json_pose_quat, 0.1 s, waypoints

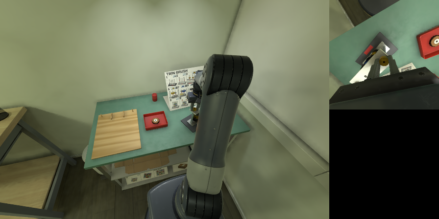R 492 -202 983, 0 0 -100, 19 98 0, 25. Base. Head -16 46. Camera 18 131 1543, 67 -19 -72, -28 -96 0
{"arm": {"position": [0.492, -0.202, 0.983], "rotation": [0.001, -0.094, -0.996, -0.001], "gripper": 0.025}, "base": [0.000, 0.000, 0.000], "head": [-0.279, 0.802]}

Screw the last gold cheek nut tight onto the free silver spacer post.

{"arm": {"position": [0.493, -0.202, 0.983], "rotation": [0.002, -0.090, -0.996, -0.001], "gripper": 0.039}, "head": [-0.282, 0.801]}
